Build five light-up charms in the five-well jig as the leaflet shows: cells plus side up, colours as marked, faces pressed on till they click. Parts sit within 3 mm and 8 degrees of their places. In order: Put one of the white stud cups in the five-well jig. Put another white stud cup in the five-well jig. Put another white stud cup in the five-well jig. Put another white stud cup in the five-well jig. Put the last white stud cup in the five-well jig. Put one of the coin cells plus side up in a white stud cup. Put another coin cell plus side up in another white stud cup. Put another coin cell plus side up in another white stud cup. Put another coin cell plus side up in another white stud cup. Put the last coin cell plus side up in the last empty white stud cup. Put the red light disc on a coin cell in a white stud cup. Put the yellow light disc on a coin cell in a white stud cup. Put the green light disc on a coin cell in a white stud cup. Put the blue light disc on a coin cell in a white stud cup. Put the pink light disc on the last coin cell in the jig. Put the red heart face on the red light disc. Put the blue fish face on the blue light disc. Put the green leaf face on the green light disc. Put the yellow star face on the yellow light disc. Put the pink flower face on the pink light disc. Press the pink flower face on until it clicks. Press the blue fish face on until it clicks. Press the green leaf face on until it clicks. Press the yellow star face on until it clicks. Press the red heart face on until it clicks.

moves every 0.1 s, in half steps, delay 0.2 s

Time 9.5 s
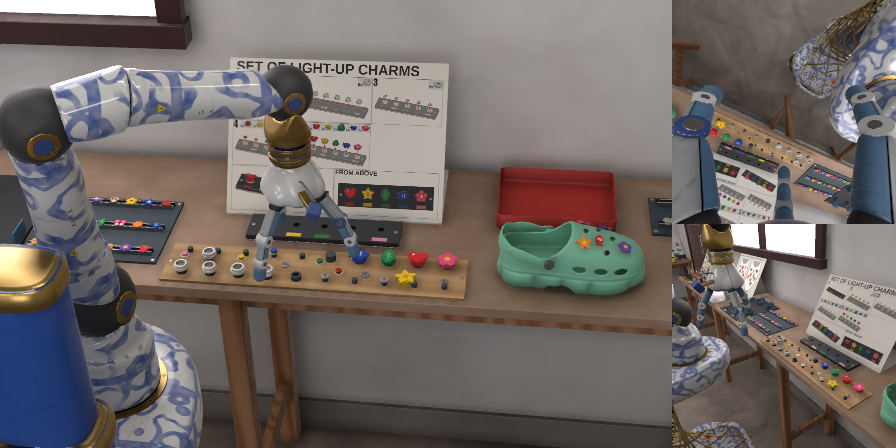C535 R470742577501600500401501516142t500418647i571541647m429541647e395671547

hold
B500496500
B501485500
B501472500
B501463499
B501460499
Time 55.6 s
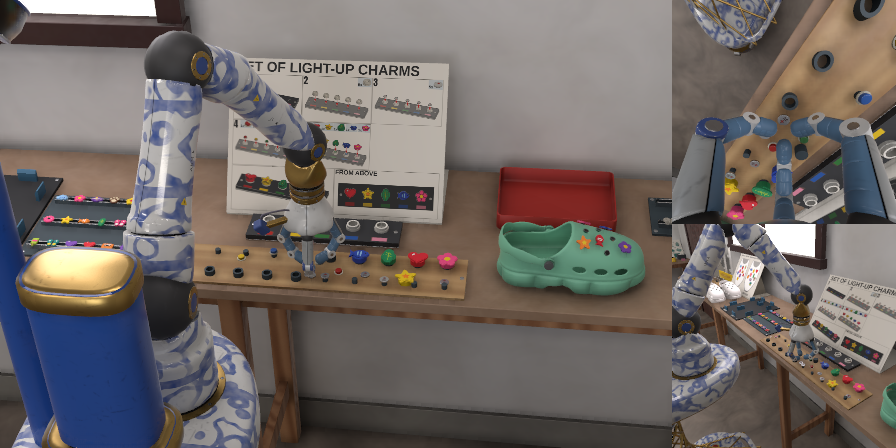C535 R471804645500600500504500600018t500483633i514509633m486508632e430682606

R500518500
R500514500
R500510500
R500506500
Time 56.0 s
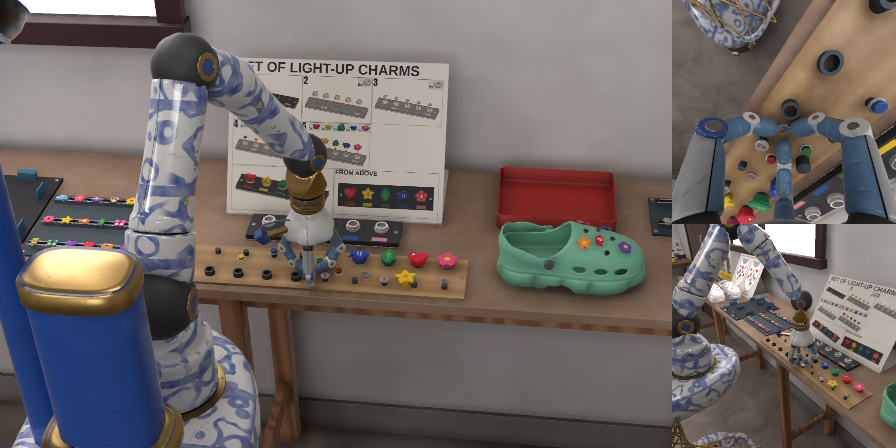C535 R471809645500600500504500600018t500483633i514509633m486508632e432684609

R500504500
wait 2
Rt500505500i496497500m504498500
hold
R500504500
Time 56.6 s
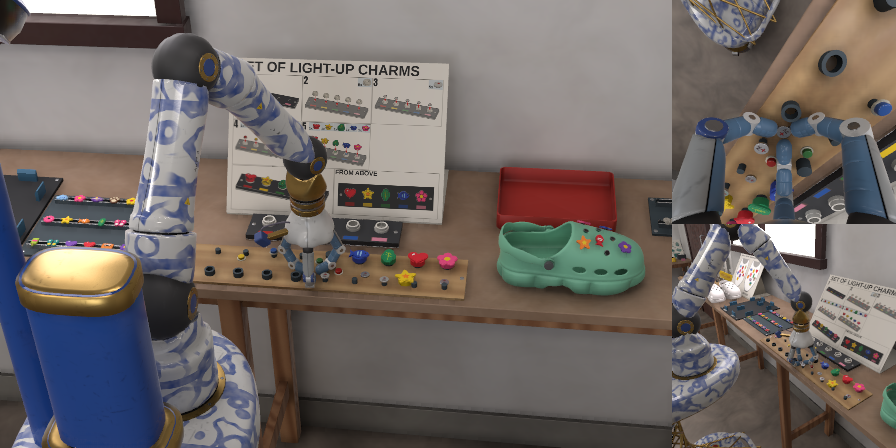C535 R471809645500600500504500600017t500483632i514509632m486508632e432685610

Rt500499500i500500501m499500500
Rt500501499i497499498m502498498
Rt500502498i496498497m504498497
R500500500t500502499m504498498
R500492500
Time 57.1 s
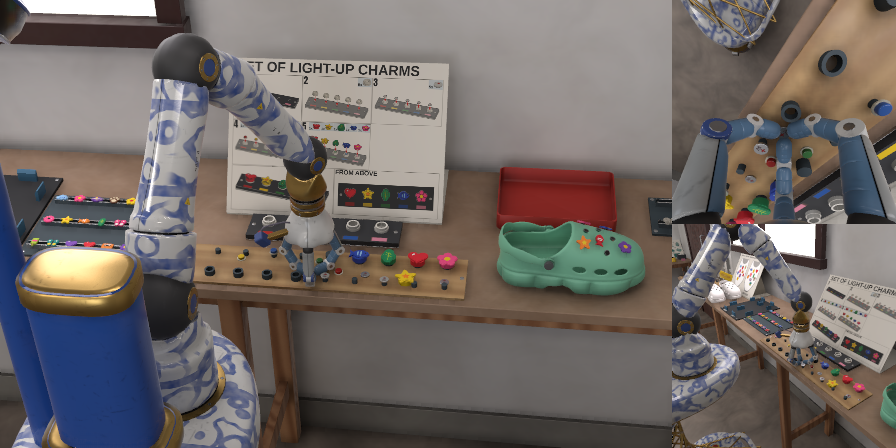C535 R471810645500600500504500600011t500487632i511506632m488507631e432685610

R500478500
R499462501
R492450514
R483446533
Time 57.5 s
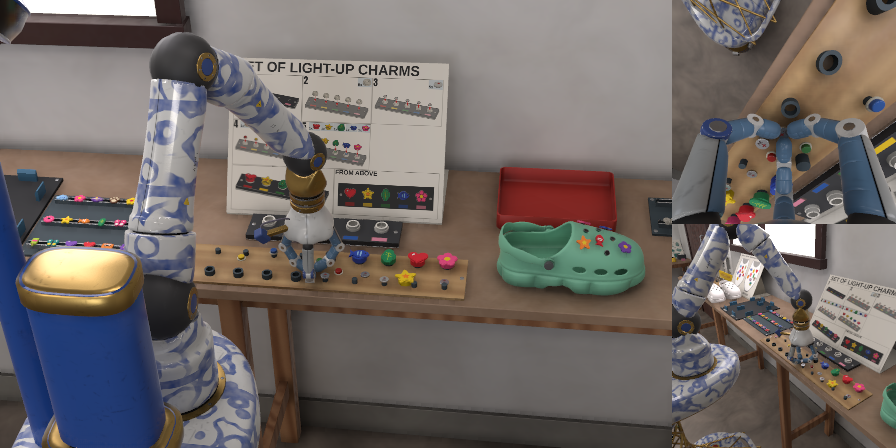C535 R471807645500600500504500600010t500487632i511506632m488507632e432684608

R472456553
R463476569
R458494578
R458504581
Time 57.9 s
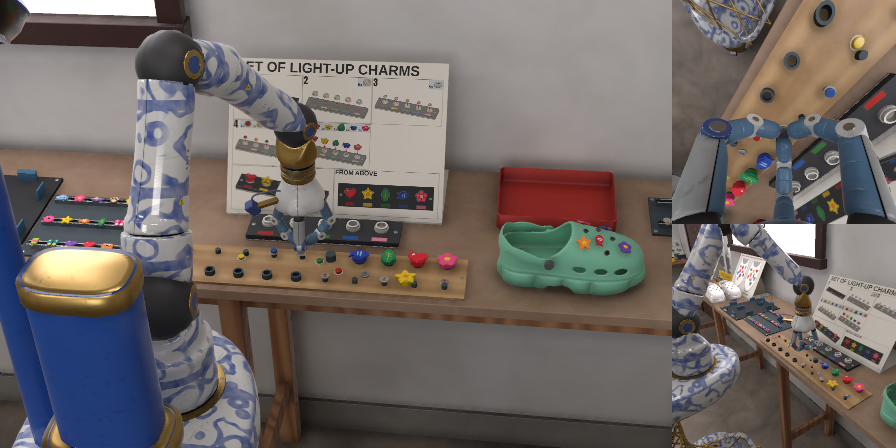C535 R467797654500600500504500600010t500487632i511506632m489507632e427681605

R458506581e476532546
R456508580
R459508574
R467504562501502501500
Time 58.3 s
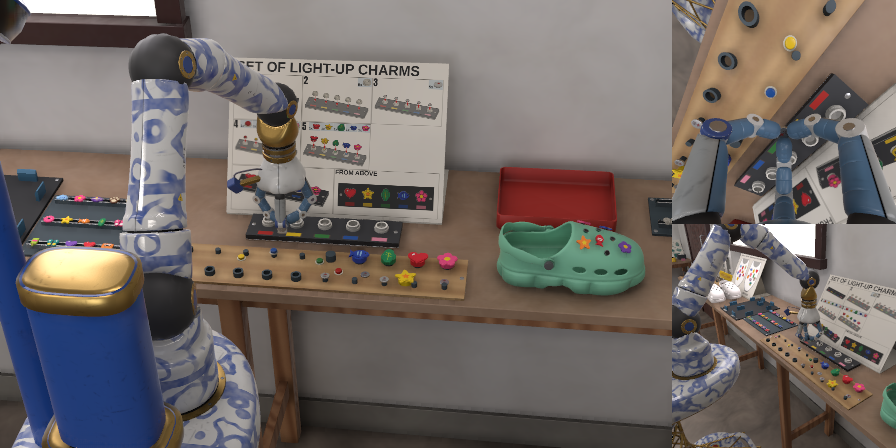C535 R457797671500600500504500600010t500487632i511506632m489507632e423687614

R475502548
R481502532
R489500517
hold
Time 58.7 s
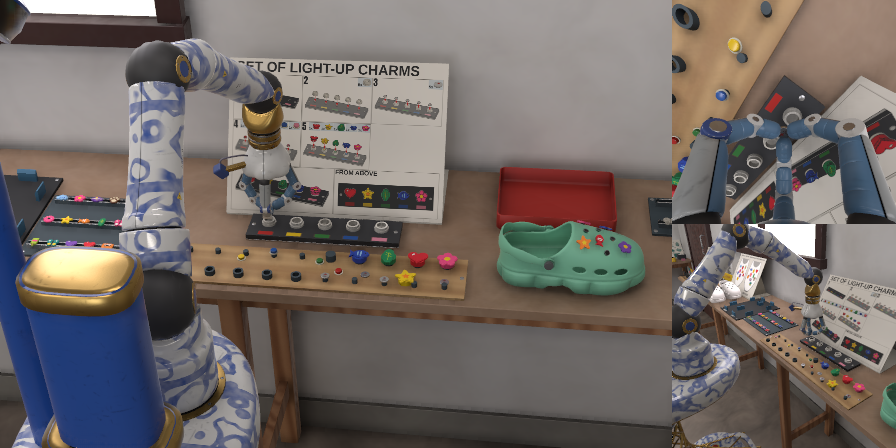C535 R451798683500600500505500600010t500487632i511506632m489507632e420693621

R500500500
hold
hold
R501510501
R503520503
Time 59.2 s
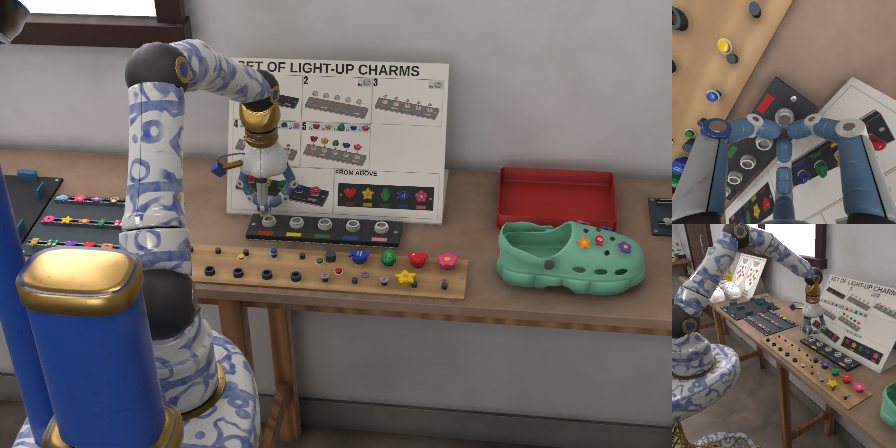C535 R450798685500600500505500600010t500487632i511506632m489507632e419694622

R501526501
R500524500
R500518500i497498499
R500512500
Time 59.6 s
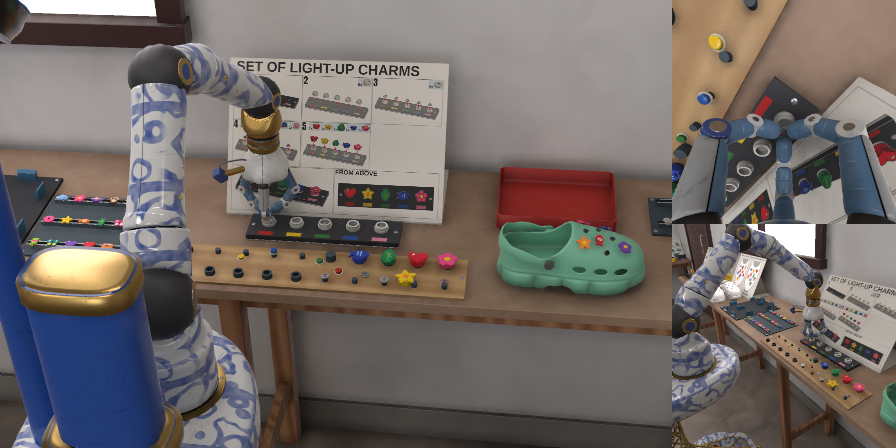C535 R450802685500600500505500600010t500487632i511506632m489507632e420696623

R500508500
R500504500
hold
hold
